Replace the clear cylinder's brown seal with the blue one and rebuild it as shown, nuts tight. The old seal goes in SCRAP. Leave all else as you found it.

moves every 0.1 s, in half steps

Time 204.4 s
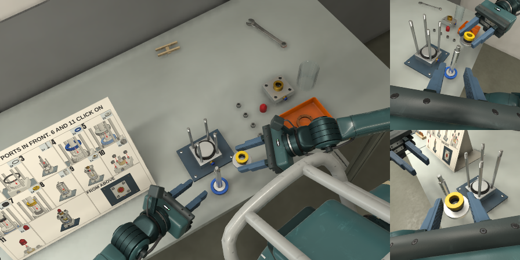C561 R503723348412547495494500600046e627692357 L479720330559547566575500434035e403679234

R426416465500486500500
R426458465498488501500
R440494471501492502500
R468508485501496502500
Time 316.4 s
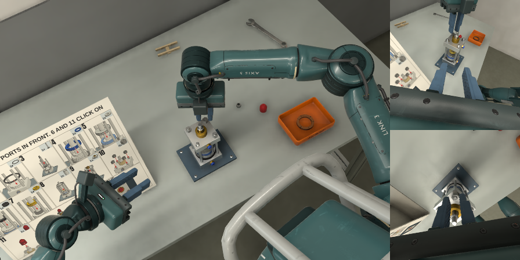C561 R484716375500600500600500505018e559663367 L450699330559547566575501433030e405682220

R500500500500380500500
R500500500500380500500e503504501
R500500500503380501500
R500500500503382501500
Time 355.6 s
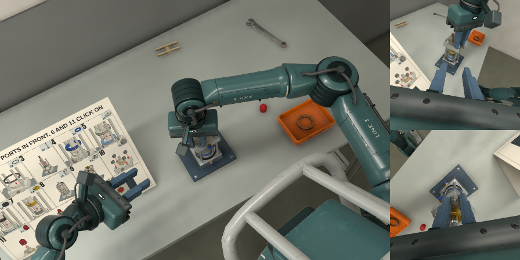C561 R479720358500600500400500498018e553672367 L450699330559547566575501433030e405682220

hold
hold
hold
R500500500500500500482
hold
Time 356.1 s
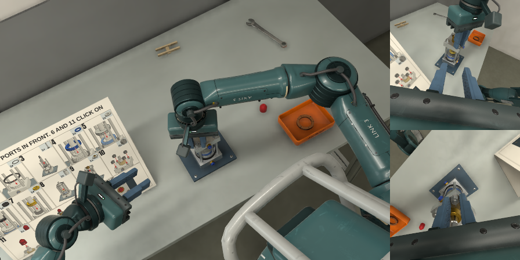C561 R479720358500600500400500497016e553672367 L450699330559547566575501433030e405682220

hold
hold
R500500500500508500500
R500500500498550501500
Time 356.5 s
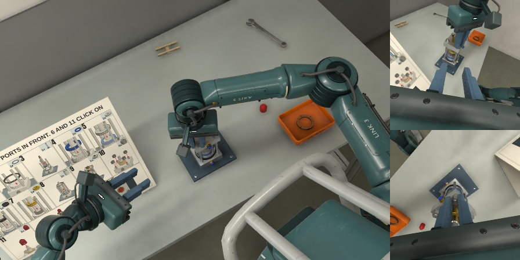C561 R479720358500600500400500499012e553672367 L450699330559547566575501433030e405682220

R500500500498594501500
R500500500498618501500
R500500500500622500500e504486499
R500500500500622500500
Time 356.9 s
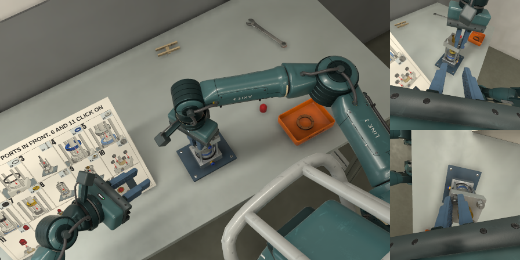C561 R479720358500600500427500568012e553671367 L450699330559547566575501433030e405682220

R500500500500622500500
R500500500498622501500
R500500500498622501500
R500500500500624500500
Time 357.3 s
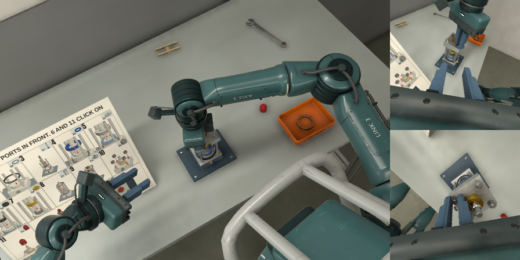C561 R479720358500600500494500600012e554669366 L450699330559547566575501433030e405682220

R500500500500624500500
R500500500500622500500
R500500500498622501500
R500500500498624501500e499482496
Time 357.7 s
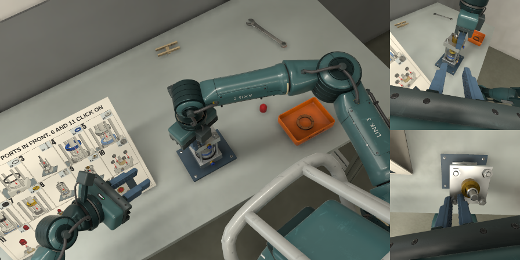C561 R479720358500600500580500560012e554667366 L450699330559547566575501433030e405682220

R500500500498624501500
R500500500498622501500
R500500500498622501500
R500500500498622501500
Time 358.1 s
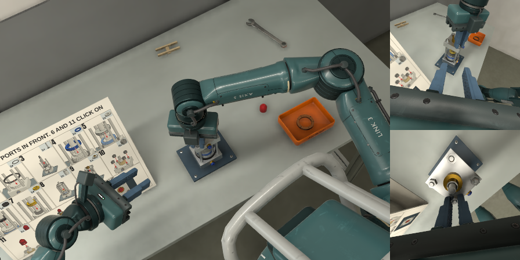C561 R479720358500600500597500476012e554663365 L450699330559547566575501433030e405682220

R500500500500618500500
R500500500500596500500
R500500500498568501500
R500500500498546501500
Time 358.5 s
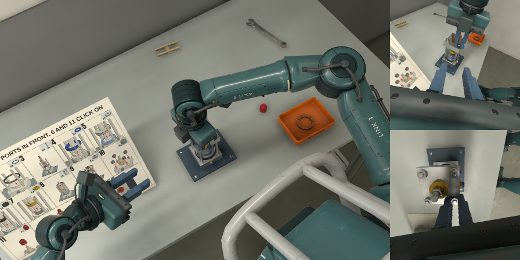C561 R479720358500600500560500420012e554661365 L450699330559547566575501433030e405682220

R500500500500534500500
R500500500500526500500
R500500500500520500500
R500500500500516500500
